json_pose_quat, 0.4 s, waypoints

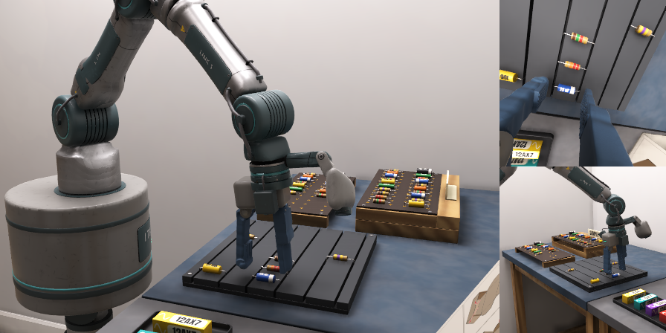R 469 -473 37, 12 -5 -99, 91 -39 13, 56. Camera 392 -1283 394, 3 97 -23, 100 -3 -1
{"arm": {"position": [0.469, -0.473, 0.037], "rotation": [0.054, 0.833, 0.550, 0.038], "gripper": 0.056}}

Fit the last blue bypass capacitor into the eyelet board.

{"arm": {"position": [0.469, -0.475, 0.013]}}
